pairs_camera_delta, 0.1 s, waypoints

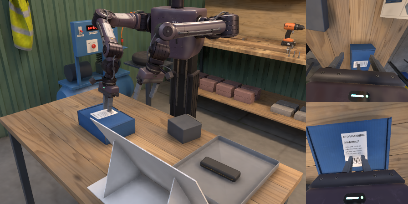R -225 30 1311, -11 94 32, -67 -31 68, 26. L -38 -27 1141, -31 84 44, -73 8 -67, 80. Base. Camera 666, 1 -91 -41

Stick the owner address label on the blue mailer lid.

R: position x=+0 y=-10 z=-4 rotation rx=-0.1 ry=+0.8 rz=-0.1 | L: position x=+0 y=+0 z=+1 rotation rx=-0.5 ry=-0.3 rz=+0.2 | base forward=+0 left=+0 turn_left=+0.0
